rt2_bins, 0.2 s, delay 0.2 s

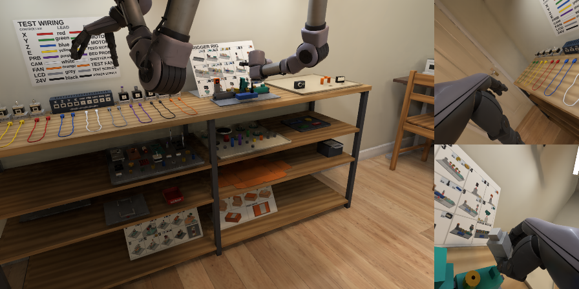R 488 -527 953, 27 -44 -85, 31 -80 51, 24, tips 15 27 124, 22 66 125, 5 66 125, -12 43 56, -28 40 51. L 472 334 1141, 12 23 -97, -62 -74 -25, 96, tips 15 12 123, 26 -105 124, 5 -106 125, -16 -106 122, -40 -102 103. Base. Camera -479 715 1236, 67 -62 -39, -69 -72 -5

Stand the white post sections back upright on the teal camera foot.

0 127 126 128 139 107 113 230 128 128 128 128 128 128 128 128 128 128 128 128 128 128 128 128 128 128 128 128 128 0 128 128 128 128 128 128 128 128 128 128 128 128 128 128 128 128 128 128
